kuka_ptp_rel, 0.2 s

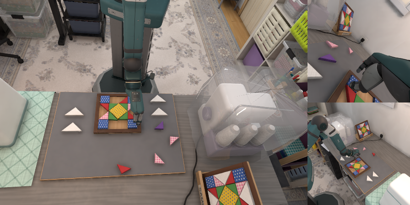R joints -22 49 117 -33 -1, 562 220 70, 16 6 -98, 91 38 17, 20, tips 15 22 124, 15 71 126, 6 44 74. Torso joints 641. Base. Camera 936 280 782, -56 -1 -83, -23 96 14

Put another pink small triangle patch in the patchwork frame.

PTP_REL {A1 -1.30, A2 3.46, A3 -11.03, A4 9.67, A5 12.32}
GRIP(20.0)
